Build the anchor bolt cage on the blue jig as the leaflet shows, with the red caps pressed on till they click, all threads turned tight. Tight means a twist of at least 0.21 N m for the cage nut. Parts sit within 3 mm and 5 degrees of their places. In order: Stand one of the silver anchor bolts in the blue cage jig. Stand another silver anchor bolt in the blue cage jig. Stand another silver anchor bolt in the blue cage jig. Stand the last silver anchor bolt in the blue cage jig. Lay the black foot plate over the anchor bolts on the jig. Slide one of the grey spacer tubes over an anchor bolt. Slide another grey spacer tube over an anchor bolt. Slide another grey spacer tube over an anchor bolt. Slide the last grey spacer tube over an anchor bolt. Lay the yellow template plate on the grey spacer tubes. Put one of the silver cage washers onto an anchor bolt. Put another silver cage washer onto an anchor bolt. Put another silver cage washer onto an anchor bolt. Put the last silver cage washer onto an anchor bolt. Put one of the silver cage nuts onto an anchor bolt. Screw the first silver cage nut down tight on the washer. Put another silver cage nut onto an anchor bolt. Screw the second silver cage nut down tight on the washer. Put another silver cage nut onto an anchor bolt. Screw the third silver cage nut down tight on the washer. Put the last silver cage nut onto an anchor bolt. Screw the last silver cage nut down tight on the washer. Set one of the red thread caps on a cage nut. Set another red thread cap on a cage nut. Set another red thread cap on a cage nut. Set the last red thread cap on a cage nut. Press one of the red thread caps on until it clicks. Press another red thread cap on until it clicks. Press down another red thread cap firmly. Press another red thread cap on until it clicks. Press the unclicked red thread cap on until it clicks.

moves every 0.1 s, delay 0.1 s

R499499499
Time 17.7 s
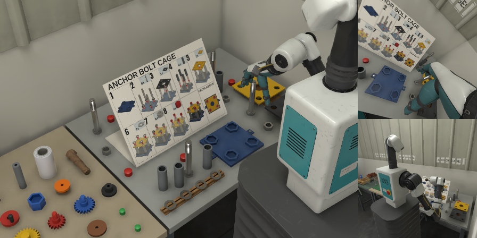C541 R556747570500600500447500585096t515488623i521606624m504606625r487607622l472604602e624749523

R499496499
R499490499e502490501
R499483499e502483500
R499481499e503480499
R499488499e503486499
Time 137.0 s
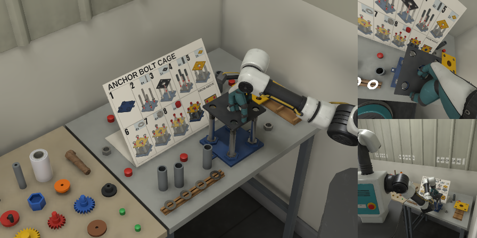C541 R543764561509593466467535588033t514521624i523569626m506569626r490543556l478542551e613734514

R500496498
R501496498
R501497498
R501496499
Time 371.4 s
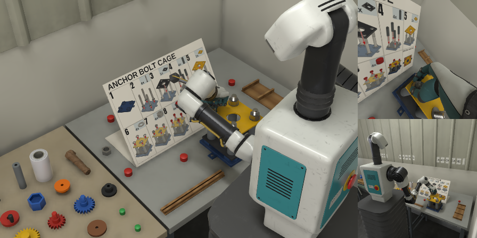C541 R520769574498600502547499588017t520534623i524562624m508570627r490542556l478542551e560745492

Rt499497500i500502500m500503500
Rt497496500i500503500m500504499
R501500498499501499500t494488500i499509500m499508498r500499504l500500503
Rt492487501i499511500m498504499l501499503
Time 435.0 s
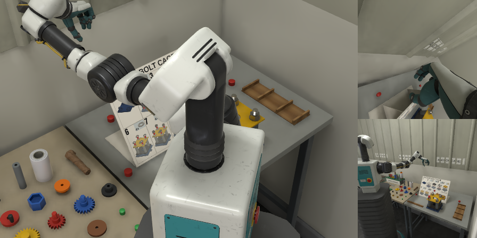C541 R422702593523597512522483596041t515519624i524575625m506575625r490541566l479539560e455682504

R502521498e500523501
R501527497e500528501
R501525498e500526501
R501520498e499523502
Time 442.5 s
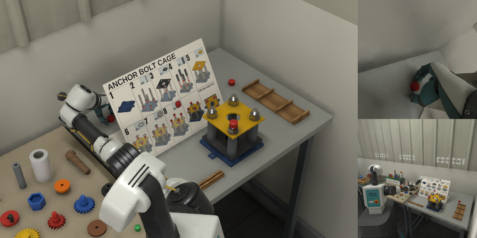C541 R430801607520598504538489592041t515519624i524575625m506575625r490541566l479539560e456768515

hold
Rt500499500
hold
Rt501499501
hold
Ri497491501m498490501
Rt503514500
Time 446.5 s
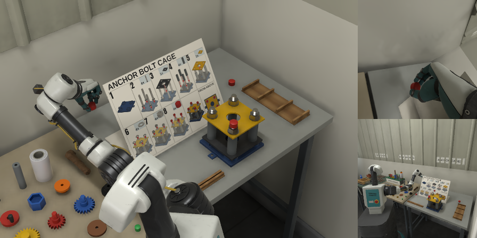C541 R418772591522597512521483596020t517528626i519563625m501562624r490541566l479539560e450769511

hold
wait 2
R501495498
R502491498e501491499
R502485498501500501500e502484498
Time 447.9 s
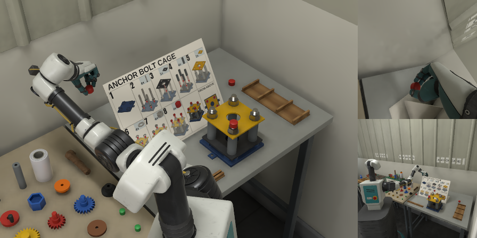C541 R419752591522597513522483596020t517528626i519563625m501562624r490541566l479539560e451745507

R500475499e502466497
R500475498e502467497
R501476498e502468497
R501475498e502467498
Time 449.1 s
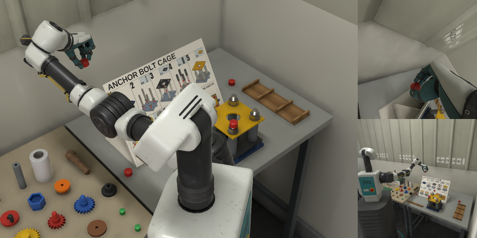C541 R418725591522597513522483596020t517528626i519563625m501562624r490541566l479539560e453708504

R501473498e501464499
R501474498e501465499
R501475498e501466499
R501475498e501467499
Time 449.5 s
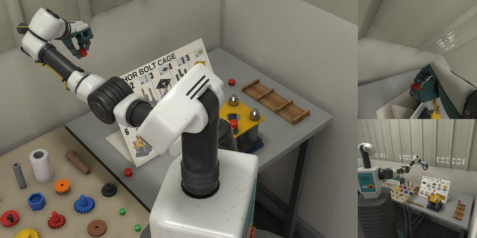C541 R418715592522597513522483596020t517528626i519563625m501562624r490541566l479539560e453695503

R501473498e501467500
R501473498e501467500
R501475498e501469500
R502480498e501474500
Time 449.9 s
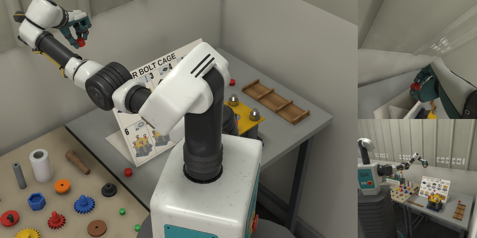C541 R418706592522597513522483596020t517528626i519563625m501562624r490541566l479539560e454684503

R502485498500500499500e501479502
R502490498
hold
hold
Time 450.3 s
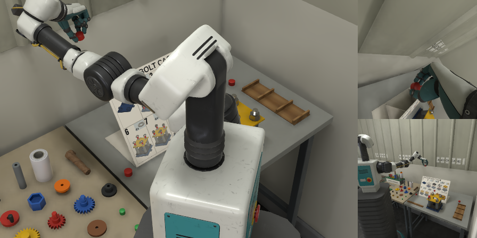C541 R418702592523597513521483596020t517528626i519563625m501562624r490541566l479539560e454679502

hold
hold
hold
hold
B499500496
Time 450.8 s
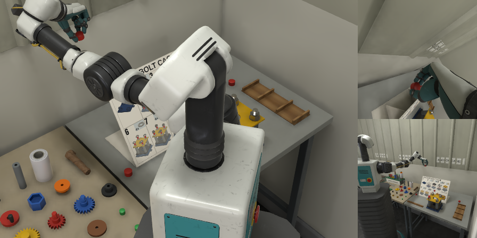C541 R418702592523597513521482596020t517528626i519563625m501562624r490541566l479539560e454679502

B497498485
B493497469
B490496453
B487495441
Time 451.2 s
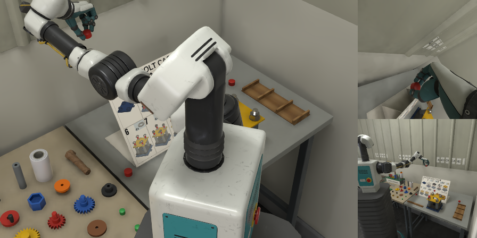C541 R431702597524596511527482595020t517528626i519563625m501562624r490541566l479539560e465679507

R504497496500500501500 B485493433
R502498496 B484493429
B484494431
B485495435
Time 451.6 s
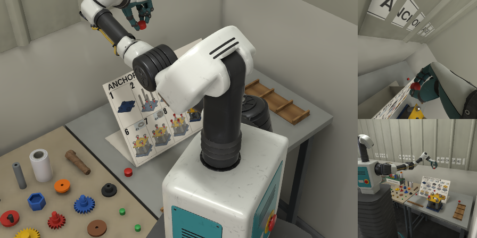C541 R472702607524597507543483589020t517528626i519563625m501562624r490541566l479539560e486680512

B488495444
B491496456
B494497473
B497499489
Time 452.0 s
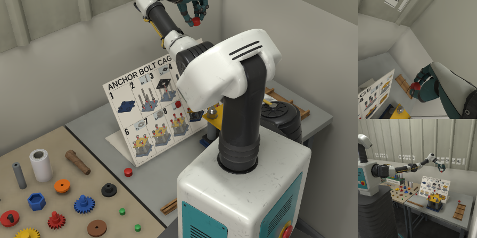C541 R512702610525597503557483580020t517528626i519563625m501562624r490541566l479539560e510679514

hold
hold
hold
hold
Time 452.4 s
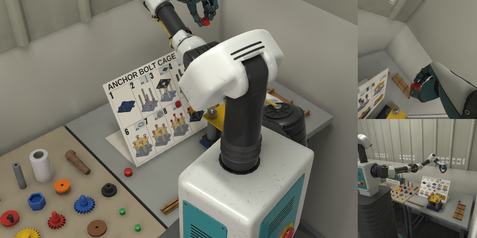C541 R516702610525597502559483579020t517528626i519563625m501562624r490541566l479539560e513679514

hold
hold
hold
hold
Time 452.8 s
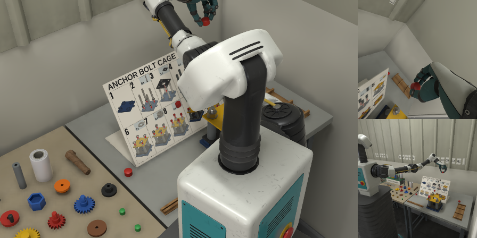C541 R517702610525597502559483579020t517528626i519563625m501562624r490541566l479539560e513679514

R500498497
hold
hold
hold
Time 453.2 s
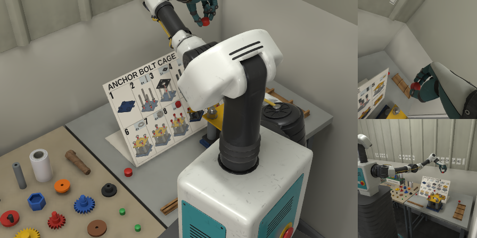C541 R516702610525597502559483579020t517528626i519563625m501562624r490541566l479539560e513679514

hold
hold
R501498496
hold
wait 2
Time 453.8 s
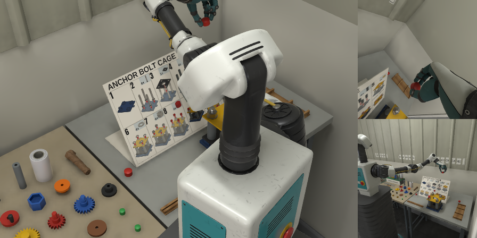C541 R517702609525597502559483579020t517528626i519563625m501562624r490541566l479539560e513680514

R501505493500498501500
R502513487500495501500
R503523481499492502500
R504528477498489502500
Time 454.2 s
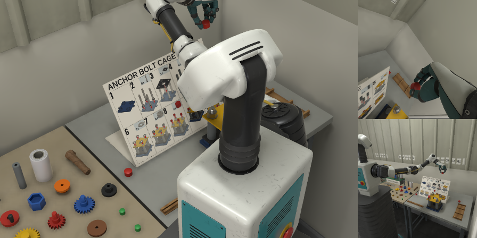C541 R517706607524597503556483581020t517528626i519563625m501562624r490541566l479539560e517693513

R504536472498487503500
R504541468498485503500
R504543467497485503500
R504543467497485503500
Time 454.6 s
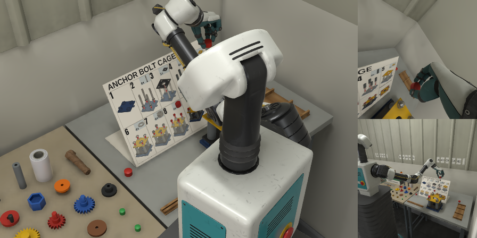C541 R518718599521598505543487589020t517528626i519563625m501562624r490541566l479539560e527710508

R504544468497484503500
R504544468497484503500
R504544468497485503500
R504542469496485503500
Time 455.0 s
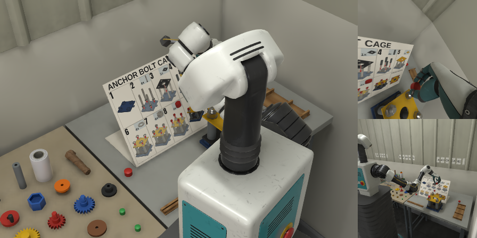C541 R520736587516599505524491597020t517528626i519563625m501562624r490541566l479539560e547725500

R503538472497487502500
R503532476497488502500
R501525481498491502500
R501518487498493501500
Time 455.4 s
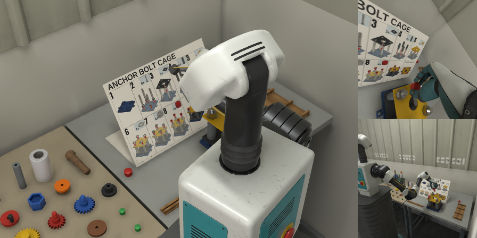C541 R521752576513599504506496600020t517528626i519563625m501562624r490541566l479539560e564730492

R500511492
R500505496
hold
R499500500
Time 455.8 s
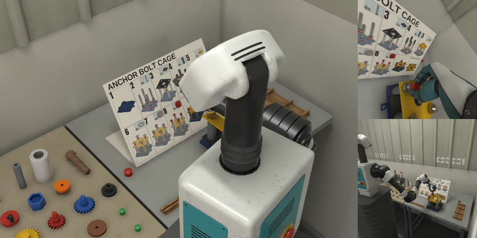C541 R521758572512599503500497600020t517528626i519563625m501562624r490541566l479539560e569731489

hold
hold
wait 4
R499499500
hold
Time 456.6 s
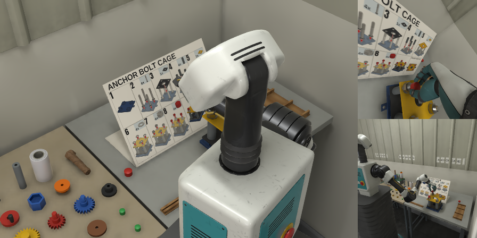C541 R521758573512599503500497600020t517528626i519563625m501562624r490541566l479539560e569731489

hold
R499498499
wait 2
R500500501498500500500
R500502503495500501500
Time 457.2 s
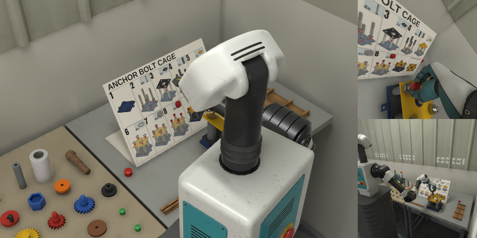C541 R521758573512599503500497600020t517528626i519563625m501562624r490541566l479539560e568731489

R500505503
R499507502
R499509500
R500509499
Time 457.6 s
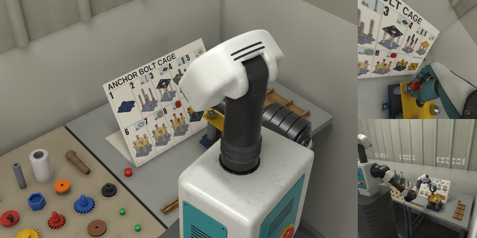C541 R521761574511599498500502600019t517528626i519563625m501562624r490541566l479539560e567731490

R500506498
R500503499
hold
hold
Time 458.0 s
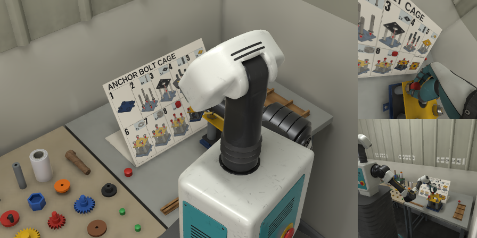C541 R521763574511599498500502600019t517528626i520563625m501562624r490541566l479539560e566732489

Rt500507499i501500501m502500501
Rt500503499i501500500m501500500
Rt500499500i500500499m499500500
R499497499t500497500i499502499m499502499
R499489499t500495500i499504500m498504500
R498479498500499500500t499487499i500512501m501512500
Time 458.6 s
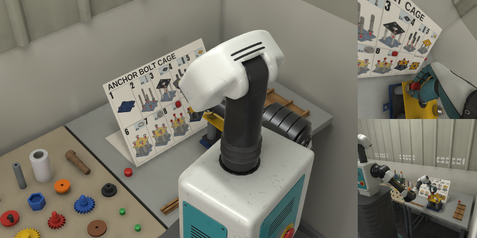C541 R521763574511599498500502600023t517526626i520565624m501564624r490541566l479539560e566732489

R492472495500495499500t498491499i502509501m502509501
R483471489501491499500t498496499i503506500m503506500
R467476481501487498500i503501500m504502500
R454483475502484498500i502501500
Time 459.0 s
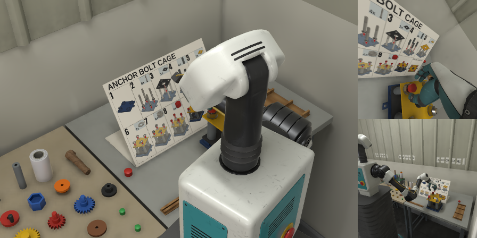C541 R517754572512599500493501600042t516517625i522575625m503574625r490541566l479539560e564731491

R446491471502482498500t500501500
R444495469502481498500
R445498469502481498500
R445500469503481498500
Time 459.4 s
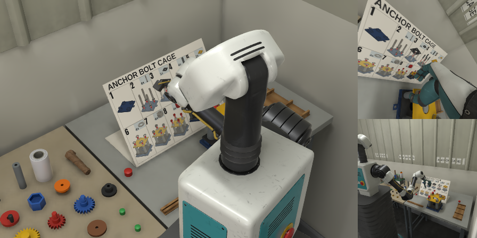C541 R497751561514599505469499595042t515518624i523575625m506575625r490541566l479539560e544740482

R446504470503481498500
R446509470503481499500
R449519471503481499500
R454529474503481499500
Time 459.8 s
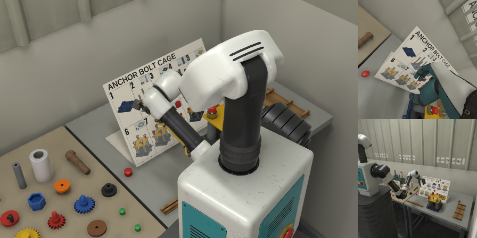C541 R479753551515598512449497586042t515518624i523575625m506575625r490541566l479539560e530743472

R462541477503481499500
R468547480503481500500
R473552483503482500500
R476553485503482501500
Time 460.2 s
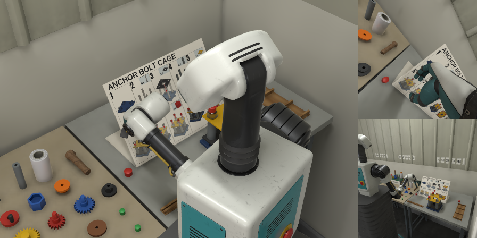C541 R463767543512597519429495570042t515518624i523575625m506575625r490541566l479539560e523746460

R478550486503483501500
R482543488503485501500
R486532491502489501500
R491522493501492501500
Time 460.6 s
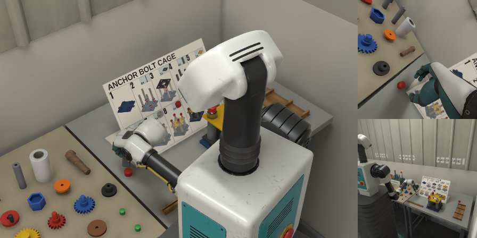C541 R453788538506596526414492550042t515518624i523575625m506575625r490541566l479539560e522747454

R495511496501495500500
R498504497
hold
R500499499
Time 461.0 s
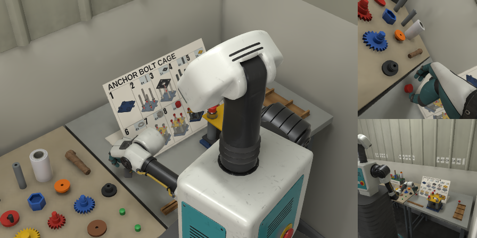C541 R451793536505596527411492545042t515518624i523575625m506575625r490541566l479539560e522747454

hold
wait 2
R501504502
R502509505
R502515505
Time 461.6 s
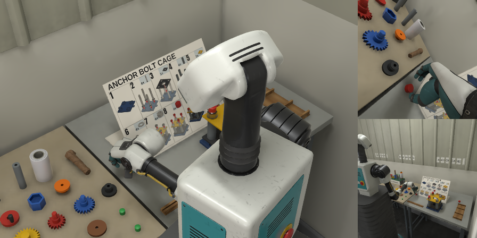C541 R451795537505596527411492545042t515518624i523575625m506575625r490541566l479539560e522747455

R501517502500500501500
R500515499
R500510498
R499504498
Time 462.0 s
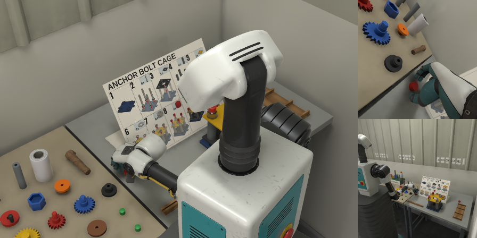C541 R451801538504596527411491545042t515518624i523575625m506575625r490541566l479539560e523747456

R499501499
R500501499
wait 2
R500502499
R500503499
hold
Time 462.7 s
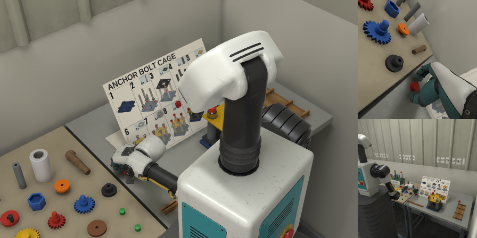C541 R451801538504596527411491545043t515518624i523575625m506575625r490541566l479539560e522747456

Rt501501500
hold
Rt501502500
hold
Rt501501500i498491501m498490501
Rt503516500
Ri498490500m499490500
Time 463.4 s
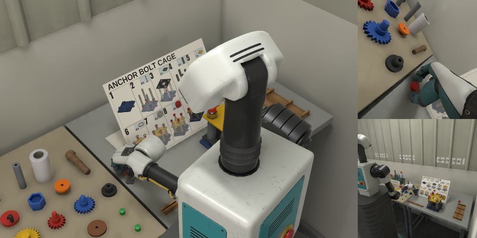C541 R451801538504596527411491545034t514519625i522569626m504568626r490541566l479539560e522747456

Ri499493499
hold
Ri500496499m500496499
Rt502505499i500494498m500494498
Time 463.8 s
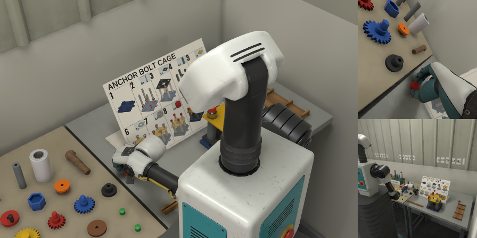C541 R451801538504596527411491545021t515528625i521564626m504564626r490541566l479539560e522747456

Ri500492497m500492497
Ri500491497m501491497
Ri500491498m501491497
Ri499492499m501493498
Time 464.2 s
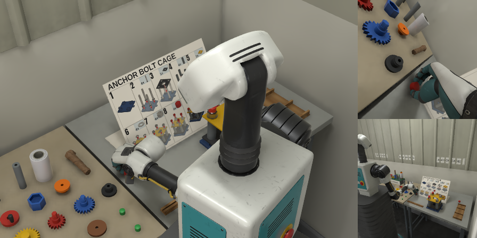C541 R451801538504596527411491545020t515527625i522561625m504561625r490541566l479539560e522747456

Ri499493499
Ri498495499m500496498
Ri498496499m500497498
Ri498497498m500498497
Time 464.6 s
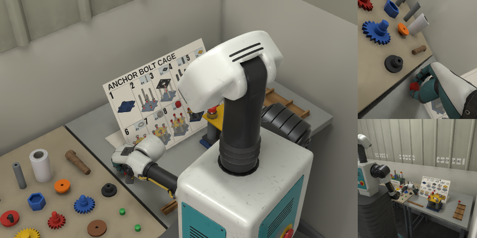C541 R451801538504596527411491545020t515526625i520561626m504561625r490541566l479539560e522746456

Ri500498498m500498497
Ri501500498m499498498
Ri503498498m499498499
Ri503497499m500497501
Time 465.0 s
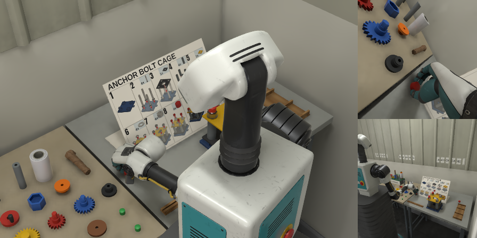C541 R451801538504596527411491545021t515527625i520563625m503563624r490541566l479539560e522747456

Ri502495500m501497502
R501499498i500492500m502495502
R502490498500501500500i498492500m502495501
R507480498500502500500i496492499m502494498
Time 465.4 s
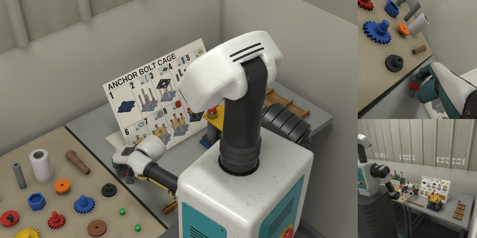C541 R452800538504596527411491545020t516527625i523561626m505562628r490541566l479539560e523747456

R515469496499503500500i496494499m501495496
R525464494499505500500i496495498m500500497
R534461493498506500500t501510499i497500499m498503498
R538460492498507500500t501511499i499505500m496503498
